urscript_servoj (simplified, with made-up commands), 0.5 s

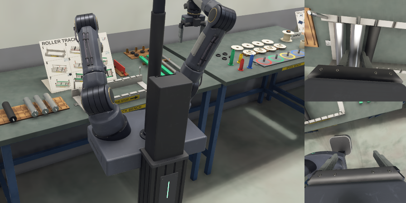R joints 14 -13 4 94 -19 95 -12, 294 -363 402, 0 0 -100, 0 -100 0, 110. L joints -24 53 -12 83 -13 51 32, 529 65 89, 0 0 -100, 12 -99 0, 35. Torso joints 581. Base. Camera -1126 573 981, 77 -40 -49, -43 -90 6
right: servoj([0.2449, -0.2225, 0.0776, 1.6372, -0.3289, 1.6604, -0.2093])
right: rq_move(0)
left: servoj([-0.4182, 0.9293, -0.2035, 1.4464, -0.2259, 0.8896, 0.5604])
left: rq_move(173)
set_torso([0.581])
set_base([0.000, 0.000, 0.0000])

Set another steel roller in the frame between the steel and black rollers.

left: servoj([-0.3965, 0.9971, -0.2064, 1.4481, -0.2287, 0.8177, 0.5620])
left: rq_move(194)
